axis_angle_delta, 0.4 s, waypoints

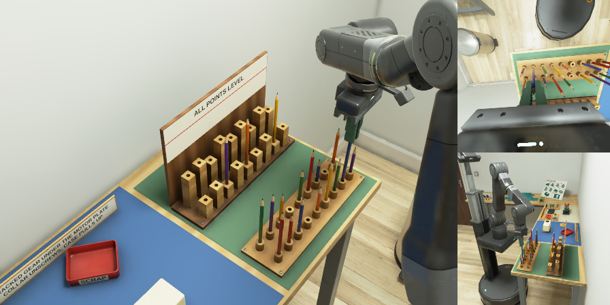R 454 -240 162, 0 1 -100, -23 97 1, 6. Base. Camera -34 456 890, 57 -44 -69, -61 -79 -1

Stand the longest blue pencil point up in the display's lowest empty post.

position: 0.6 1.5 11.2; gripper: 0.0
base: 0.0 0.0 0.0
